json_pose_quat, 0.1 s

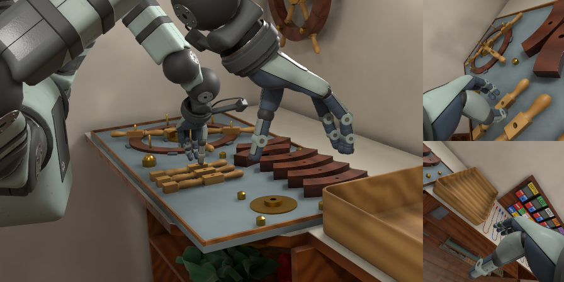R 441 -411 240, 0 1 -100, 100 7 0, 81, tips 13 -10 103, 18 89 104, 3 90 105, -11 90 102. L 383 217 48, 0 0 -100, 26 -96 0, 28, tips 13 -19 104, 20 -59 106, 5 -60 106, -8 -34 56. Base. Camera 267 -1051 438, 11 96 -27, 99 -14 -7
{"right": {"position": [0.441, -0.411, 0.240], "rotation": [0.002, -0.683, -0.730, -0.003], "gripper": 0.081, "thumb": [0.013, -0.010, 0.103], "index": [0.018, 0.089, 0.104], "middle": [0.003, 0.090, 0.105], "ring": [-0.011, 0.090, 0.102]}, "left": {"position": [0.383, 0.217, 0.048], "rotation": [0.001, 0.991, 0.134, 0.000], "gripper": 0.028, "thumb": [0.013, -0.019, 0.104], "index": [0.020, -0.059, 0.106], "middle": [0.005, -0.060, 0.106], "ring": [-0.008, -0.034, 0.056]}, "base": [0.000, 0.000, 0.000]}

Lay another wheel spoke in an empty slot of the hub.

{"left": {"position": [0.383, 0.217, 0.037], "index": [0.020, -0.060, 0.106], "ring": [-0.008, -0.034, 0.055]}}
